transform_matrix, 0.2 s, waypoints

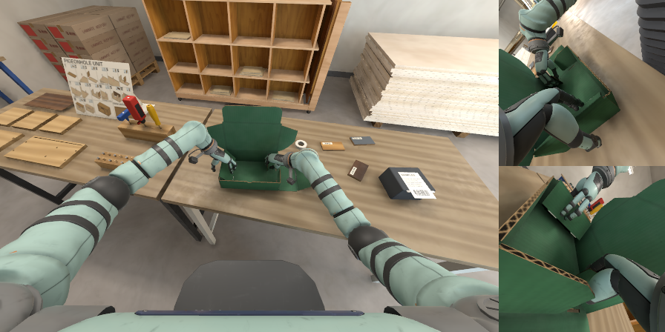R 554 -93 23, 26 12 -96, 55 80 25, 0, tips 15 37 102, 17 46 104, 5 46 103. L 509 115 55, -2 17 -98, -5 98 17, 61, tips 12 -8 105, 18 -81 107, 4 -82 105. Base. Head 0 49. Camera 91 0 608, 62 0 -78, 0 -100 0
right matrix: -0.797 0.546 0.259 0.554 0.588 0.800 0.120 -0.093 -0.142 0.248 -0.958 0.023; gripper: 0.000; thumb: 0.015 0.037 0.102; index: 0.017 0.046 0.104; middle: 0.005 0.046 0.103
left matrix: -0.999 -0.048 -0.024 0.509 -0.052 0.984 0.173 0.115 0.015 0.174 -0.985 0.055; gripper: 0.061; thumb: 0.012 -0.008 0.105; index: 0.018 -0.081 0.107; middle: 0.004 -0.082 0.105
base: 0.000 0.000 0.000
head: 0.001 0.854

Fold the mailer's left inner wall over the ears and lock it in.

right matrix: -0.801 0.545 0.249 0.554 0.583 0.804 0.115 -0.094 -0.138 0.238 -0.962 0.015; thumb: 0.022 0.056 0.092; index: 0.017 0.024 0.090; middle: 0.005 0.038 0.099
left matrix: -1.000 0.009 0.017 0.513 0.012 0.986 0.169 0.113 -0.015 0.169 -0.985 0.053; gripper: 0.058; thumb: 0.012 -0.009 0.105; index: 0.018 -0.080 0.107; middle: 0.004 -0.080 0.105
